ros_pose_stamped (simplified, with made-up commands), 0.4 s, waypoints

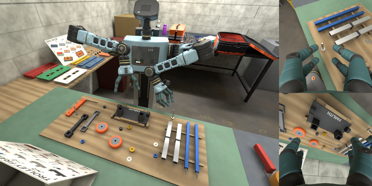R 409 -88 215, 37 11 -92, -28 96 1, 112, tips 19 -66 131, 19 66 131, -19 66 131, -19 -66 131. L 401 164 124, 43 54 -72, 77 -64 -1, 32, tips 19 24 131, 19 -24 131, -19 -24 131, -19 24 131. Base. Camera 1054 31 652, -81 -6 -58, -9 100 3
right_pose: {position: {x: 0.4095, y: -0.0880, z: 0.2145}, orientation: {x: -0.139, y: 0.970, z: 0.031, w: 0.196}}
right_gripper: {position: 0.1117}
right_thumb: {thumb_x: 0.0186, thumb_y: -0.0660, thumb_z: 0.1311}
right_index: {index_x: 0.0186, index_y: 0.0661, index_z: 0.1311}
right_middle: {middle_x: -0.0186, middle_y: 0.0660, middle_z: 0.1311}
right_ring: {ring_x: -0.0186, ring_y: -0.0660, ring_z: 0.1311}
left_pose: {position: {x: 0.4010, y: 0.1643, z: 0.1235}, orientation: {x: -0.841, y: -0.392, z: -0.335, w: 0.164}}
left_gripper: {position: 0.0320}
left_thumb: {thumb_x: 0.0186, thumb_y: 0.0242, thumb_z: 0.1313}
left_index: {index_x: 0.0186, index_y: -0.0240, index_z: 0.1312}
left_middle: {middle_x: -0.0186, middle_y: -0.0240, middle_z: 0.1312}
left_ring: {ring_x: -0.0186, ring_y: 0.0240, ring_z: 0.1312}
base: {forward: 0.0000, left: 0.0000, turn_left: 0.000}

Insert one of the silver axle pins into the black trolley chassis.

right_pose: {position: {x: 0.4092, y: -0.0877, z: 0.2145}, orientation: {x: -0.142, y: 0.971, z: 0.025, w: 0.193}}
right_thumb: {thumb_x: 0.0186, thumb_y: -0.0658, thumb_z: 0.1312}
right_index: {index_x: 0.0186, index_y: 0.0657, index_z: 0.1312}
right_middle: {middle_x: -0.0186, middle_y: 0.0657, middle_z: 0.1312}
right_ring: {ring_x: -0.0186, ring_y: -0.0657, ring_z: 0.1312}
left_pose: {position: {x: 0.3998, y: 0.1783, z: 0.0915}, orientation: {x: -0.835, y: -0.398, z: -0.341, w: 0.166}}
left_gripper: {position: 0.0321}
left_thumb: {thumb_x: 0.0186, thumb_y: 0.0249, thumb_z: 0.1315}
left_index: {index_x: 0.0186, index_y: -0.0237, index_z: 0.1314}
left_middle: {middle_x: -0.0186, middle_y: -0.0236, middle_z: 0.1314}
left_ring: {ring_x: -0.0186, ring_y: 0.0237, ring_z: 0.1314}
